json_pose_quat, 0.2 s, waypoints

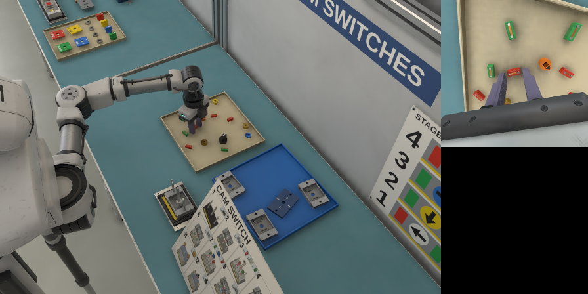R 667 331 21, 0 0 -100, 82 57 0, 30. Base. Camera 402 -658 1153, 22 60 -77, 94 -34 0
{"arm": {"position": [0.667, 0.331, 0.021], "rotation": [0.001, 0.462, 0.887, 0.000], "gripper": 0.030}, "base": [0.000, 0.000, 0.000]}

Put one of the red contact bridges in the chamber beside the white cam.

{"arm": {"position": [0.667, 0.330, 0.022], "gripper": 0.018}, "base": [0.000, 0.000, -0.001]}
